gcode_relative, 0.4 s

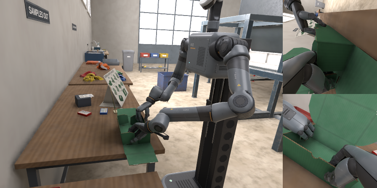R 429 -36 48, 2 26 -96, 100 9 4, 0, tips 17 38 123, 24 52 125, 6 51 123, -13 49 121. L 530 133 31, 65 -6 -76, 0 100 -7, 0, tips 15 -38 123, 24 -53 124, 6 -54 124, -13 -55 120. Base. Camera 697 970 563, -23 -93 -30, -97 23 4

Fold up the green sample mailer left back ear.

T1 G91 G1 X0.7 Y0.0 Z1.8
T1 M100 (thumb) -2.2 -21.4 9.3
T1 M100 (index) 0.9 13.3 6.0
T1 M100 (middle) 0.0 4.0 1.8
T1 M100 (ring) -0.9 4.4 1.9
T2 G91 G1 X0.3 Y-0.5 Z-7.4
T2 M100 (thumb) 3.2 -11.3 -5.7
T2 M100 (index) -1.0 7.1 -3.4
T2 M100 (middle) 0.0 2.5 -0.8
T2 M100 (ring) 0.1 1.2 -0.4
